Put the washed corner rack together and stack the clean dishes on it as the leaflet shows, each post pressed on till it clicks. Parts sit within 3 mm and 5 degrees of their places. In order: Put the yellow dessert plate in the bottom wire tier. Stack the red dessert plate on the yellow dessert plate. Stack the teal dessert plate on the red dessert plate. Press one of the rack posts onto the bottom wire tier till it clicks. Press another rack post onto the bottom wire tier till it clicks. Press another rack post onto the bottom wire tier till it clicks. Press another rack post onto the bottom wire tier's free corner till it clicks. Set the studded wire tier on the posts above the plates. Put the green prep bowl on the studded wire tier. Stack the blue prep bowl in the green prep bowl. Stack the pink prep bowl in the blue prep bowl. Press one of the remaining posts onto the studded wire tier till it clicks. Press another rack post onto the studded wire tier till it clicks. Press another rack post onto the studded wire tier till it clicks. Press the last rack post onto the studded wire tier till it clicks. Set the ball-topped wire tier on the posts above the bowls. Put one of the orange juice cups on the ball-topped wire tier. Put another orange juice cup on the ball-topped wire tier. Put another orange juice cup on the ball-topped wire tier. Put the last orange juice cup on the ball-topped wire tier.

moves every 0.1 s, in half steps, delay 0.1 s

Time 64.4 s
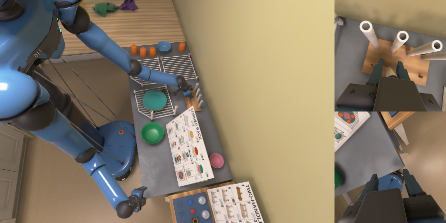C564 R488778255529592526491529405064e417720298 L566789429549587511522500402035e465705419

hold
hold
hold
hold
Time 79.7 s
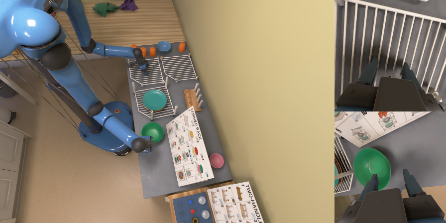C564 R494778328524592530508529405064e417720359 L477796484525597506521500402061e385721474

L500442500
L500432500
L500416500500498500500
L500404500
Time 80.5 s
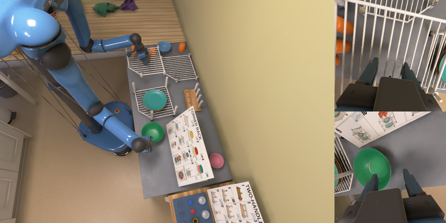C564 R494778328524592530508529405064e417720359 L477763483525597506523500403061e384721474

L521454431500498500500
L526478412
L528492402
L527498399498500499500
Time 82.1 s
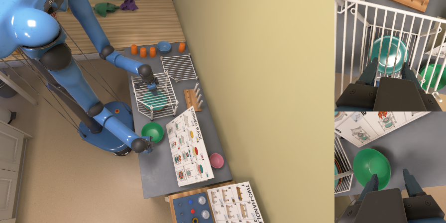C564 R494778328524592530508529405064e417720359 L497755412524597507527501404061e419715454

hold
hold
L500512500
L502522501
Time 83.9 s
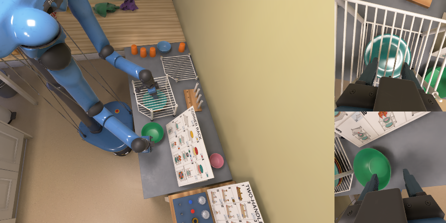C564 R494778328524592530508529405064e417720359 L498765412525597507527500404064e419715455

L500496500
L500478500
L499462502
L500454513501502496500
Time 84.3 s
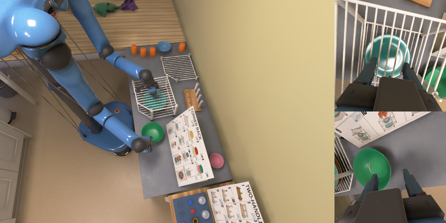C564 R494778328524592530508529405064e417720359 L498764412525597507527500404067e419715455

L501456526501504492500
L503470550500510487500
L505484572503514482500
L505492589502516477500
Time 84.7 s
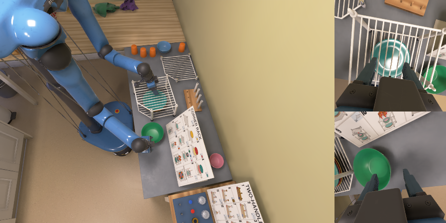C564 R494778328524592530508529405064e417720359 L498755418531595506523499403067e415717459

L507496596503518475500
L506498598503520474500
L505496596503520474500
L504496587503518474500
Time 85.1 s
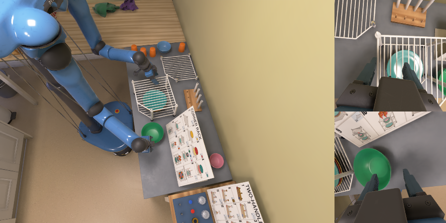C564 R494778329524592530508529405064e417720359 L500754439548588502508498400067e400721470

L504496574504514478500
L504498559502510484500
L502500546502508488500
L501498526503504493500
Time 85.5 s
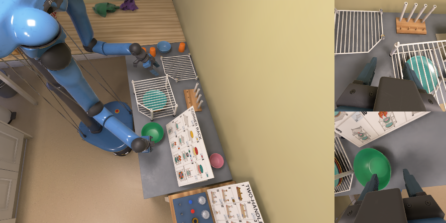C564 R494778328524592530508529405064e417720359 L500753456562579497496499400067e387721475

hold
L500500500500500500500
hold
hold
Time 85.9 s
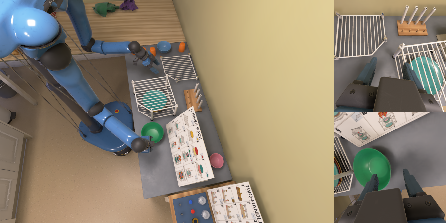C564 R494778328524592530508529405064e417720359 L501753459564577496494500400067e385721475

R504518508 L500500500
R508538514
R511546517
R513548518
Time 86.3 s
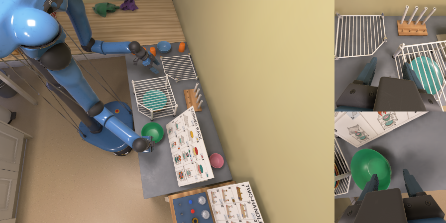C564 R495784330524592530508529405064e417720359 L501753459564577496494500400067e385721475

R510540512
R507526509
R502512505
hold
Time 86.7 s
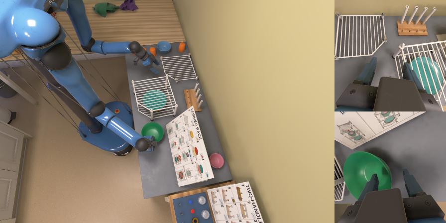C564 R497791333523592530508529405064e419720358 L501753459564577496494500400067e385721475

R500500500
R501500498500500500460
R500500500500500500460
R500498500500500500460
hold
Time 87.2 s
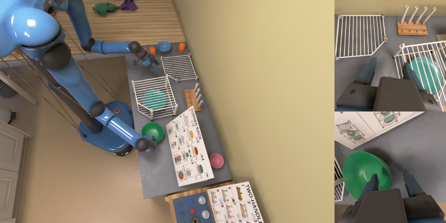C564 R497792333524592530508529405064e419720358 L501753459564577496494500400067e385721475

hold
R500500500500500500460
R500500500500500500463
hold
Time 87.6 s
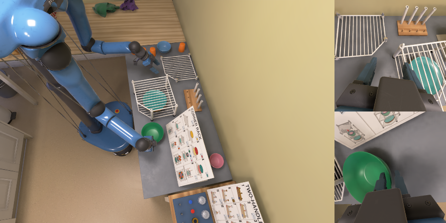C564 R497792333523592530508529405024e419720358 L501753459564577496494500400067e385721475

hold
hold
R500496500
R500480500
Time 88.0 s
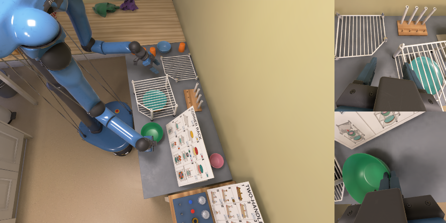C564 R497792333523592530508529405007e419720358 L501753459564577496494500400067e385721475

R500462500
R502448501
R504438501
R515428501500502500500
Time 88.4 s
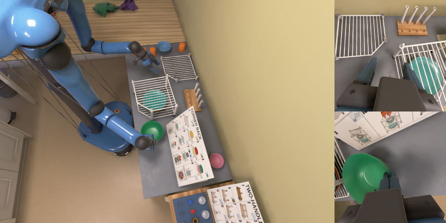C564 R498782333524592530508529405007e418720359 L501753459564577496494500400067e385721475

R525418501
R532412501502502501500
R535406502502504501500
R533404508502504501500
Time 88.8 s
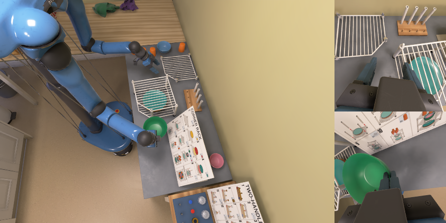C564 R504764333524592529506529404007e421719358 L501753459564577496494500400067e385721475

R529408519500504500500
R520418544500504500500
R509432567502504501500
R495454583503504499500
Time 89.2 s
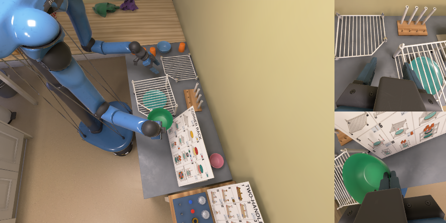C564 R509744340525593528502529404007e427718356 L501753459564577496494500400067e385721475

R484476594501504498500
R478490599502504501500
R476496600502504501500
R474500599
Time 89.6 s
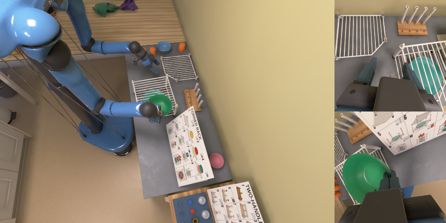C564 R506739361526593527499529404007e422719362 L501753459564577496494500400067e385721475

R474500599503502499500
R475500597503504499500
R475500595
R479502584502502501500
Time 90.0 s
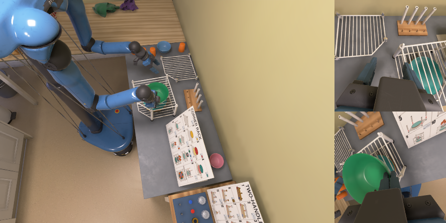C564 R500740383527593527496529404007e413721367 L501753459564577496494500400067e385721475

R483506568502502501500
R488520543
R496528518
R499520504
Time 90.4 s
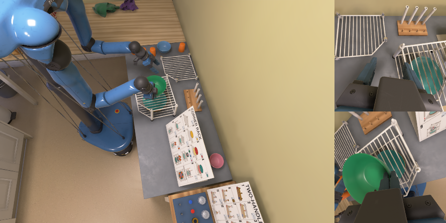C564 R497743396527593527495529404007e409721368 L501753460564577496494500400067e385721475

hold
R500500500
hold
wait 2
R502512501
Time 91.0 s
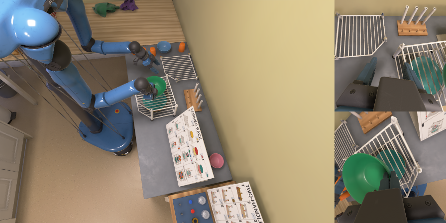C564 R497744396527592527495529404007e408721368 L501753459564577496494500400067e385721475

R504524501499500502500
R503530503499500504500
R503528503
R502524501
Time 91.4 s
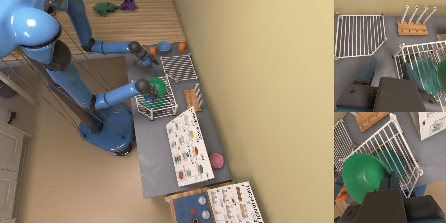C564 R497749397526593526495528404007e408721368 L501753459564577496494500400067e385721475

R500518500500500500500
hold
R498502499500500500511
hold
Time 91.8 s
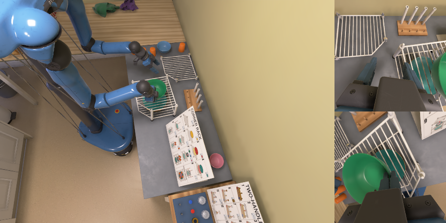C564 R497753397525593526495528404007e407721368 L501753459564577496494500400067e385721475

R500502500
hold
hold
hold
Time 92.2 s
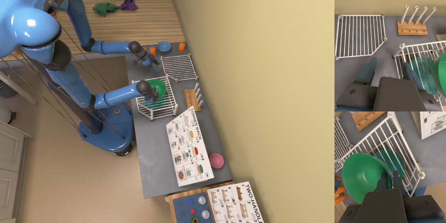C564 R497753397525593526495528404018e407721368 L501753459564577496494500400067e385721475

hold
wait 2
R494478493 L502506522499498502500
R488456487 L506512547500496506500
R488452474 L511518574499494508500
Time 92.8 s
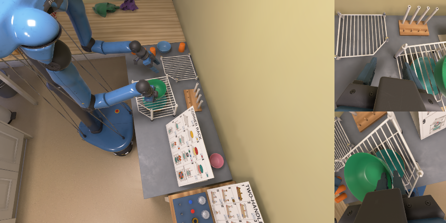C564 R497750396525593526495528404018e407721368 L501754463563578497495500400067e385721475

R493458461 L512522594499492508500
R502474437 L512526605500492511500
R509490418 L512526605500492513500
R509500424 L515526604500490513500
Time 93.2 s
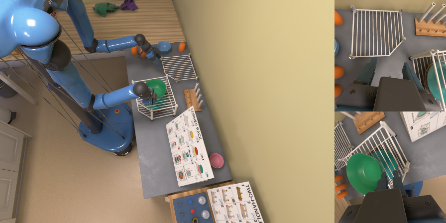C564 R496742385526593526495529404018e408721367 L504759484557582499501499400067e390721474

R506502443 L515526604500490511500
R503500469 L512524605500490511500
L512524607500490513500
R500500500 L512526607500490511500
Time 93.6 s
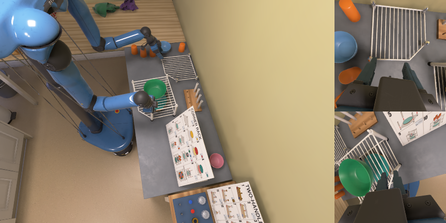C564 R497742374525593527495529404018e410721367 L507765507550587502508498400067e401721477

L512526605500490511500
R500500500 L512524605501492513500
L512524605501492513500
L511524602500490511500
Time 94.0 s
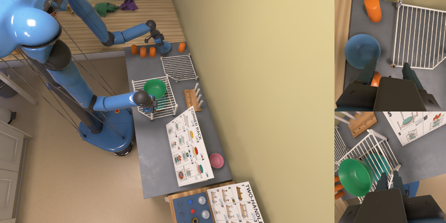C564 R497742374525593526495528404018e410721367 L510771531541591505514499401067e414717487

L511522598500490511500
L509518580501492509500
L507512556502496507500
L503504527501498503500
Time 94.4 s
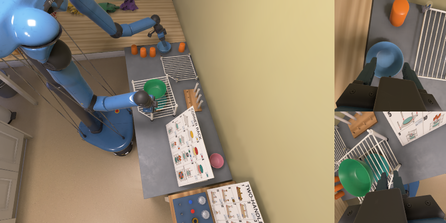C564 R497742374525593526495528404018e410721367 L512776551534594507520499402067e427710499

L500498506
hold
hold
hold
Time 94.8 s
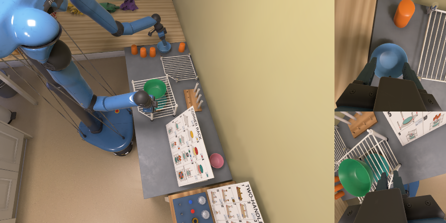C564 R497742374525593526495528404018e410721367 L512776553534594507521500402067e429709501

hold
L502502501
R499498502
hold
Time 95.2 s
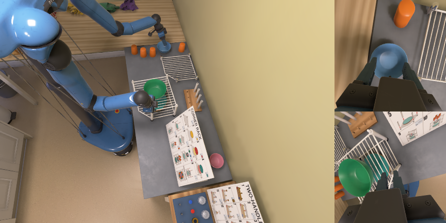C564 R497742374525593526495528404018e410721367 L512777553534594507521500402067e429709501

R500500500
L500498500
hold
L502510501
L502530501
L500546500499500502500
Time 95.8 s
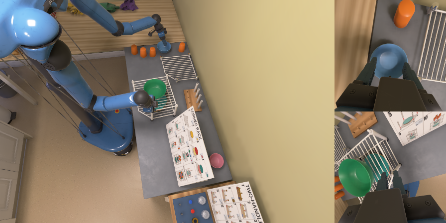C564 R497742374525593526495528404018e410721367 L512777553534594507521500402067e429708502

L500554500
L500548500
L500536500
L500522500501500498527
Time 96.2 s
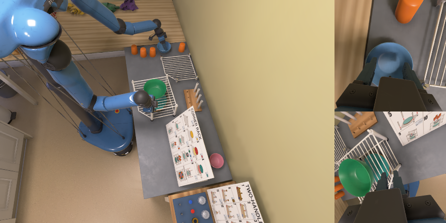C564 R497742374525593526495528404018e410721367 L513788553533594507521500402067e433706504

hold
hold
hold
hold
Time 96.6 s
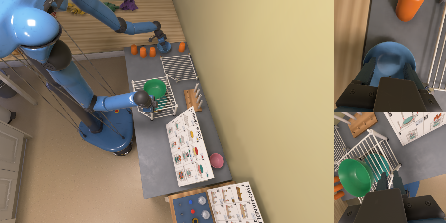C564 R497742374525593526495528404018e410721367 L513791553534594507521500402078e434705505

hold
hold
hold
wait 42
L498488499
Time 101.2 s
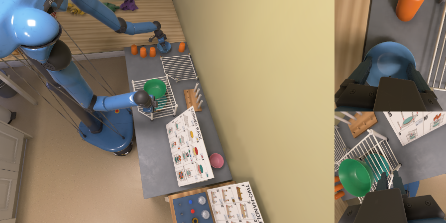C564 R497742374525593526495528404018e410721367 L513791553533594507521500402089e434705505

L498470499
L499456491
L498450476500502500500
L495450451500506500500
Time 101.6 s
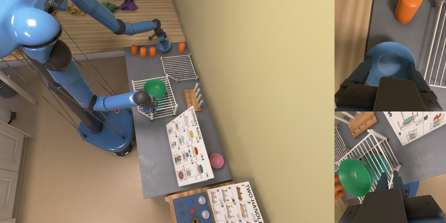C564 R497742375525593526495528404018e410721367 L512786552533594507521500402089e431707503

L492452424500508500500
L491454409500510500500
L490456407500510500500
L491456405499510502500
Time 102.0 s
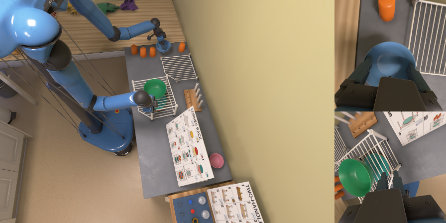C564 R497742374525593526495528404018e410721367 L511775537534594506515500401089e423714493

L491454405499510502500
L491454405498512499500
L491456405498512499500
L491456405498510499500
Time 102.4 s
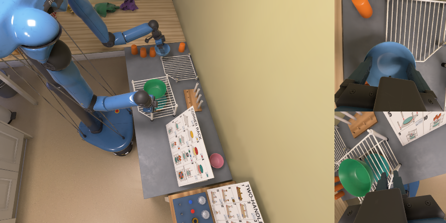C564 R497742374525593526495528404018e410721367 L509764516534594503507500400089e415718484

L491454405500510500500
L491454403500512500500
L491456405497512501500
L491454405497512501500
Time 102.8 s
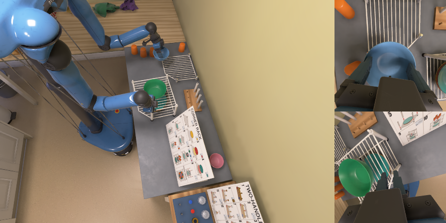C564 R497742374525593526495528404018e410721367 L506754495534594501499501400089e411719478

L491454403500510500500
L491454403500510500500
L491454405497512501500
L491456403497512501500
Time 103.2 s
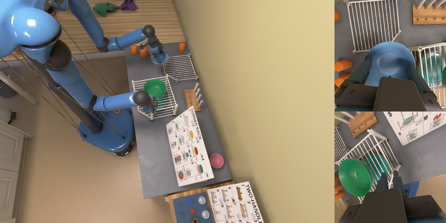C564 R497742374525593526495528404018e410721367 L504744474534594498492501400089e410719474

L492458401500514500500
L492462401500514500500
L491470398498510499500
L490478396498510499500
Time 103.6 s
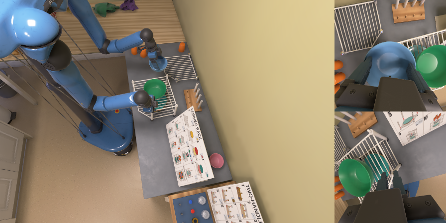C564 R497742374525593526495528404018e410721367 L502735452533594494482501402089e414718470

L488486395497510501500
L490492396499510502500
L489498398500510500500
L491502409498510499500
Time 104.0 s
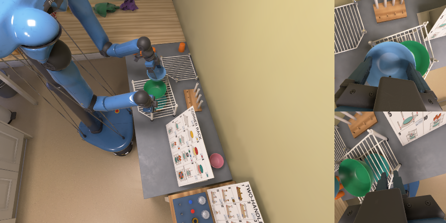C564 R497742374525593526495528404018e410721367 L499731429533594492475500403089e418717462

L493512431498508499500
L496526458
L497546484
L499554497
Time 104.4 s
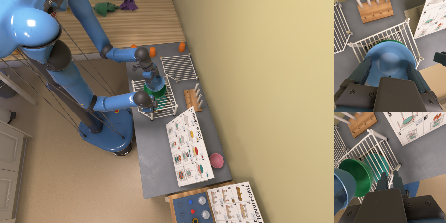C564 R497742374525593526495528404018e410721367 L498734413533594490470500405089e419715457

L499550502
L499536502
hold
hold
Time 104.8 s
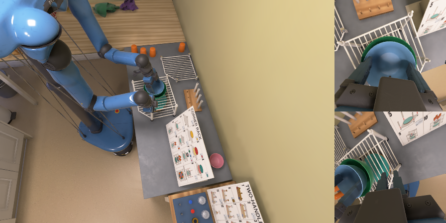C564 R497742375525593526495528404018e410721367 L498745413532594490470500405089e415717459

L498498499
hold
L500500500
L500502500
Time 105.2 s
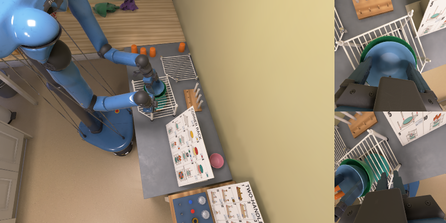C564 R497742374525593526495528404018e410721367 L498745413533594489470500405089e415717459

L501514503
L501526503
L500526500
L500520500
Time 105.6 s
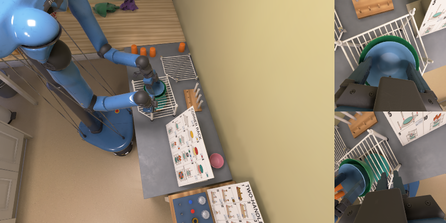C564 R497742374525593526495528404018e410721367 L498749413533594489470500405089e414717460

L499512502
hold
hold
L498500499500500500490
